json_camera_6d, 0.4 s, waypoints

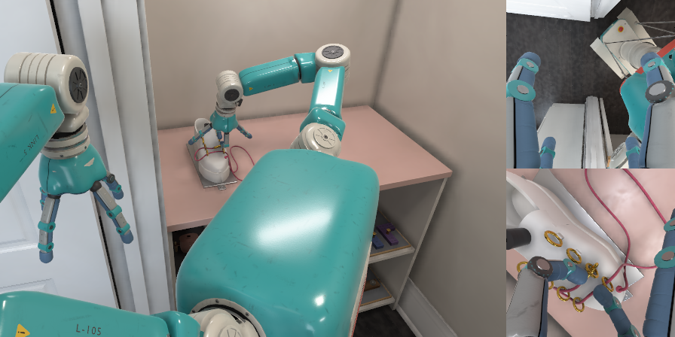R -101 -84 1264, -17 66 73, 31 74 -59, 13, tips 0 -13 111, 95 0 110, 0 13 111, -96 0 109. L -245 77 587, -4 82 57, 39 -51 77, 126, tips 0 73 123, 73 0 123, 0 -73 123, -73 0 123. Base. Camera 761, 5 -82 -57
{"right": {"position": [-0.101, -0.084, 1.264], "rotation": [0.937, -0.127, 0.327, 0.308, 0.743, -0.594], "gripper": 0.013, "thumb": [0.000, -0.013, 0.111], "index": [0.095, 0.000, 0.110], "middle": [0.000, 0.013, 0.111], "ring": [-0.096, 0.000, 0.109]}, "left": {"position": [-0.245, 0.077, 0.587], "rotation": [-0.920, -0.251, 0.302, 0.391, -0.510, 0.766], "gripper": 0.126, "thumb": [0.000, 0.073, 0.123], "index": [0.073, 0.000, 0.123], "middle": [0.000, -0.073, 0.123], "ring": [-0.073, 0.000, 0.123]}, "base": [0.000, 0.000, 0.000]}

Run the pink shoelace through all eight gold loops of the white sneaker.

{"right": {"position": [-0.095, -0.079, 1.275], "rotation": [0.820, 0.109, 0.563, 0.304, 0.749, -0.589], "gripper": 0.013, "thumb": [0.000, -0.013, 0.111], "index": [0.097, 0.000, 0.108], "middle": [0.000, 0.014, 0.111], "ring": [-0.096, 0.000, 0.109]}, "left": {"position": [-0.244, 0.077, 0.587], "rotation": [-0.920, -0.251, 0.302, 0.391, -0.510, 0.766], "gripper": 0.126, "thumb": [0.000, 0.073, 0.123], "index": [0.073, 0.000, 0.123], "middle": [0.000, -0.073, 0.123], "ring": [-0.073, 0.000, 0.123]}, "base": [0.000, 0.000, 0.000]}
